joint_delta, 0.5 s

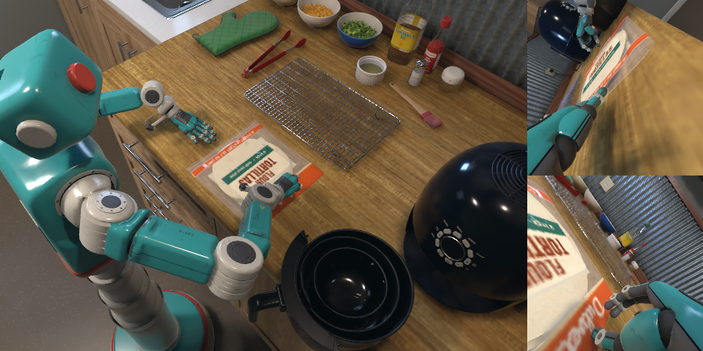R joints 69 62 -94 101 7 -32 82, 425 -198 32, 37 6 -93, 92 13 37, 18, tips 10 17 82, 15 45 83, 4 45 82, -7 26 43, -14 25 39. L joints 33 42 -37 93 77 -58 -44, 363 117 -4, 9 -9 -99, -42 90 -13, 19, tips 36 -69 49, 17 -95 64, 2 -101 67, -11 -96 64, -26 -80 58. Torso joints 425. Camera -5 -561 855, 41 43 -81, 73 -68 1

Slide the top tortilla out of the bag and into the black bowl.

R494495503491494503504501t500500500i500500500m500500500l500500500 L500500500499501499500500t500500500i500500500m500500500r500500500l500499499
